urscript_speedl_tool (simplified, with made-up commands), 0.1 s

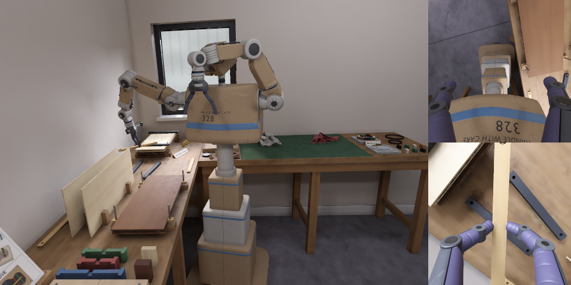R -542 524 1759, 21 97 15, 58 0 -81, 15, tips 0 -16 145, 0 16 146. L -75 222 1244, 0 100 0, -97 0 25, 126, tips 0 75 146, 0 -74 147. Base. Camera 688, -1 29 96, 100 5 0

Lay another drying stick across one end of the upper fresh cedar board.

right: speedl(in_tool([0.116, 0.097, 0.032, -0.18, -0.03, 0.90]), a=5)
right: rq_move(254)
right: set_thumb([0.000, -0.019, 0.019])
right: set_index([0.000, 0.029, 0.029])
left: speedl(in_tool([0.000, 0.000, 0.000, 0.00, 0.00, 0.00]), a=5)
left: rq_move(0)
left: set_thumb([0.000, 0.000, 0.000])
left: set_index([0.000, 0.000, 0.000])
set_base([0.000, 0.000, 0.00])
